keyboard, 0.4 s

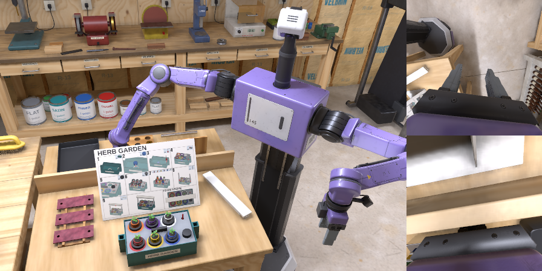R -338 1136 1235, 2 99 -11, -97 -1 -25, 3. L 410 839 677, 0 100 0, -10 0 -100, 54. Base. Camera 1152, 2 59 81, 100 -4 0

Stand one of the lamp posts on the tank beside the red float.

R> d37 w9 z4
